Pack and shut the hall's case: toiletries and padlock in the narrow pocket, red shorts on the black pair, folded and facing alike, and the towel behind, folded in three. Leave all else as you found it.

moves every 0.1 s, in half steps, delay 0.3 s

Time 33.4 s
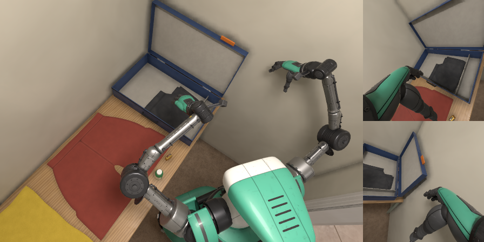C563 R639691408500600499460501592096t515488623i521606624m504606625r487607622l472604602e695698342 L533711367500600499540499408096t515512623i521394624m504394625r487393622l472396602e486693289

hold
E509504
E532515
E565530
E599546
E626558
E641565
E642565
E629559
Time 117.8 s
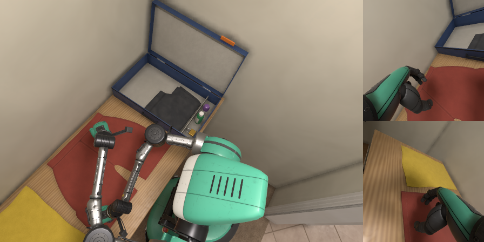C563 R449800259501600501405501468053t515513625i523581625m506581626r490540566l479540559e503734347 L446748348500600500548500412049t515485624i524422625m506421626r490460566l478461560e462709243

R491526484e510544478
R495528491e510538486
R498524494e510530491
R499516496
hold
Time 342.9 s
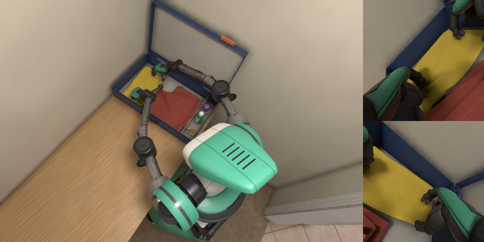C563 R503805480499600501416499554052t515514624i524581625m506581625r490540566l479539560e584733414 L474807436499600501568501427000t516458622i523442624m505443623r490458557l479459553e492744333

Lt502482492m500509496
Li499511496
R500500500 Lm499509496
R500502500 Lt502481492
R500504500
R500506500 Lm500509496
hold
Lm500510496
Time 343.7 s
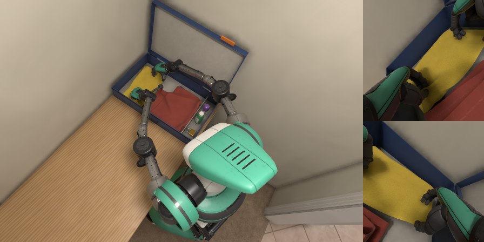C563 R503806480499600501416499554051t515514624i524580625m506579625r490540566l479539560e584733414 L474807436499600501568501427000t516458622i524443625m505444624r489457556l478458551e492744333

hold
Lt501480491i497511496
R500500500
R500502500
R500506500
R500508500
R500506500
R500504500
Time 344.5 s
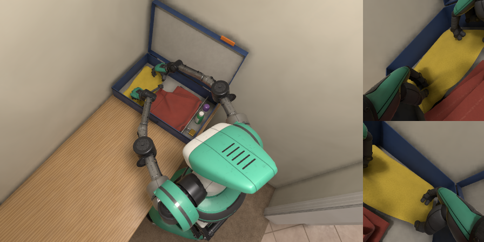C563 R503806480499600501416499554051t515514624i524580625m506579625r490540566l479539560e584734414 L474807436499600501568501427000t516458623i523443625m506445624r489457556l478458551e492744333

hold
Ri500499501
Rm500500501
hold
R500498500502500501500 Lm500510495
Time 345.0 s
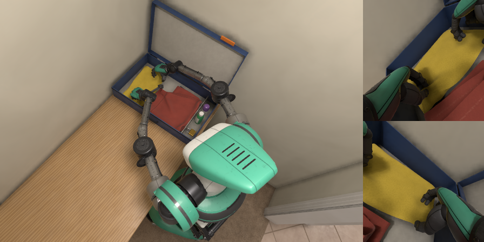C563 R503808480499600501416498554050t515514624i524579625m506579625r490540566l479539560e583735413 L474807436499600501568501427000t516458623i523443625m506445624r489457556l478458551e492744333

R496492502503500502500
R494492505
R491496506i500501500
R493504502499500502500
R496506502
R499506502
